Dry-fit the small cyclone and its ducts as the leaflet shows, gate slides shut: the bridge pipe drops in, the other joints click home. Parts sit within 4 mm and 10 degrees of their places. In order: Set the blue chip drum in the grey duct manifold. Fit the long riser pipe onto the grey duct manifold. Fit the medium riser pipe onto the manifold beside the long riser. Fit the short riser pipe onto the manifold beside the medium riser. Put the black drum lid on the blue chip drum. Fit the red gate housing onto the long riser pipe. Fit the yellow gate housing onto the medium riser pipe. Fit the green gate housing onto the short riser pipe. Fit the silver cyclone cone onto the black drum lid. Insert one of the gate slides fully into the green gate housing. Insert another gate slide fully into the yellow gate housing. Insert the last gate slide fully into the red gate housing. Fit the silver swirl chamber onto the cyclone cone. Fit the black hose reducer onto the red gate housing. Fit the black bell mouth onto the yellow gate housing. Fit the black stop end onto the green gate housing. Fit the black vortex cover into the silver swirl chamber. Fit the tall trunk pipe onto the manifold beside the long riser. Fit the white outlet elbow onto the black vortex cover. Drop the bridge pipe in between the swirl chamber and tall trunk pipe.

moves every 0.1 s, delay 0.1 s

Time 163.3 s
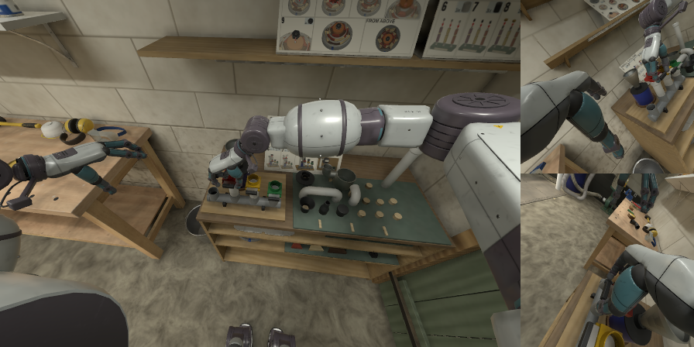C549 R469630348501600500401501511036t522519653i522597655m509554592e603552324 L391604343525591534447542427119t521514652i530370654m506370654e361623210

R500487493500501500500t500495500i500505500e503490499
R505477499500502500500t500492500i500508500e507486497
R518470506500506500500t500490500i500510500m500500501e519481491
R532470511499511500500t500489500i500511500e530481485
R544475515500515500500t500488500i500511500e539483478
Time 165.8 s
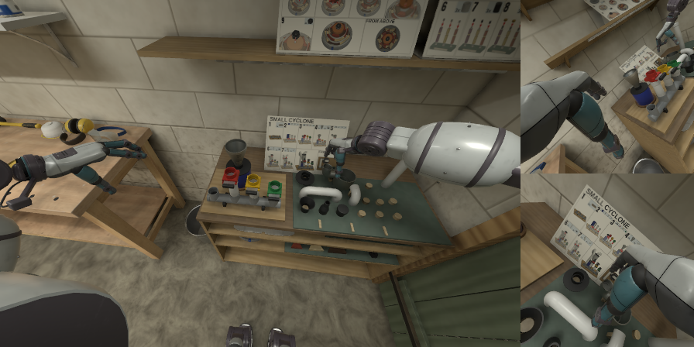C549 R582639384500600499491501600076t521492653i521623655m509554593e657552274 L391604343525591534447542427119t521514652i530370654m506370654e361623210

R551514518501518500500e502506495
R548519516500517500500e500508498
R543519515500515499500e499508501
R529521510501510499500e497508503
R513524504501505499500
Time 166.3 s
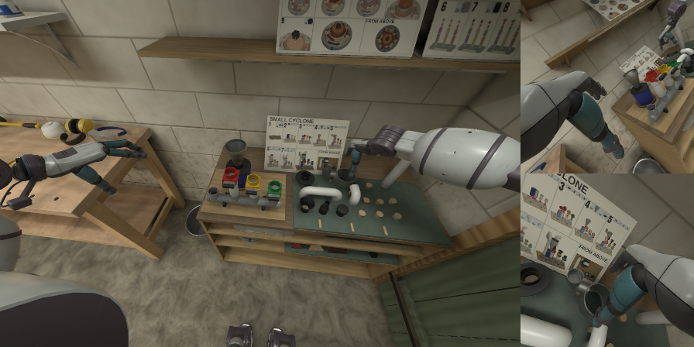C549 R606647392499600499521501598076t521492653i521623655m509554593e657555272 L391604343524591534447542427119t521514652i530370654m506370654e360623211

R502513502
hold
R500500500
hold
hold
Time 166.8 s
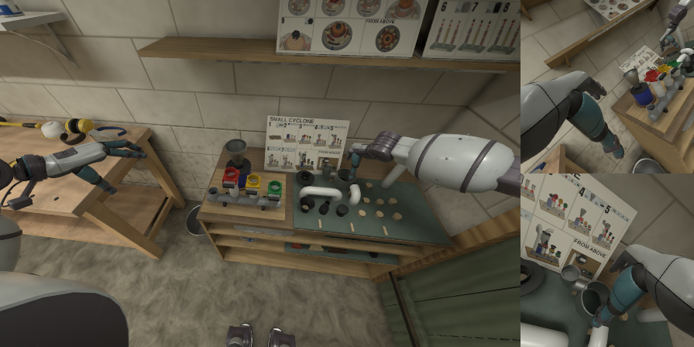C549 R608653393500600500523500597076t521492653i521623655m509554593e656558273 L391604343525591534447542427119t521514652i530370654m506370654e361624211

hold
Ri500501500
Rt500498500i502502500m499502514
Rt500496499i505504499m498512538
Rt500495499i507506499m497547555
Rt500496499i506505499m498571544
